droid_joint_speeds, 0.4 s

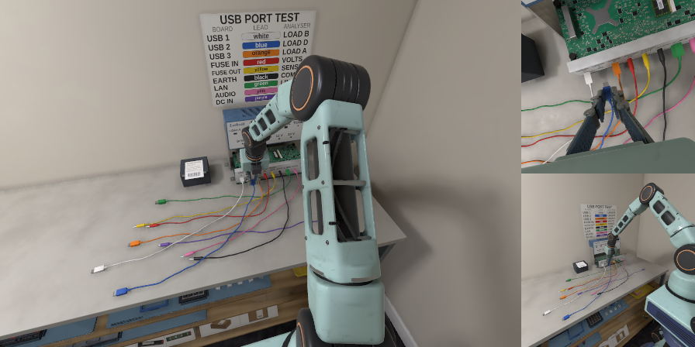R joints 15 44 20 94 -29 28 23, 647 -12 928, 30 -1 -95, -4 -100 0, 15. Torso joints 411. Base. Camera 2 114 1554, 72 -18 -67, -24 -97 0

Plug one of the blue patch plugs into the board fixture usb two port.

[0.04, 0.23, 0.08, -0.25, -0.08, 0.05, -0.08, 1.00, 0.001, 0.000, 0.000, 0.000]
